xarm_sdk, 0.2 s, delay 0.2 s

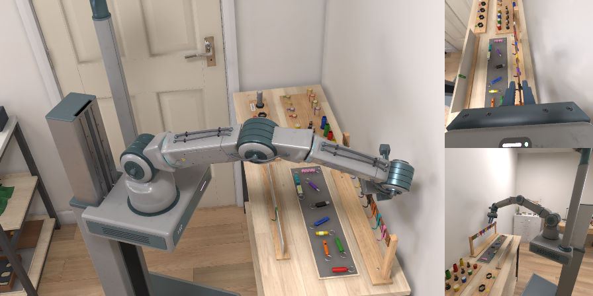R 699 164 221, -23 59 -77, 93 38 1, 14. Base. Camera 685 -926 1218, -30 73 -62, 94 32 -7
arm.set_servo_cartesian([699.3, 163.8, 220.9, 179.2, -39.5, 112.7])
arm.set_gripper_position(110)
base.move(0.0, 0.0, 0.0)

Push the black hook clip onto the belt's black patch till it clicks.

arm.set_servo_cartesian([697.3, 169.5, 228.2, 179.7, -12.0, 112.6])
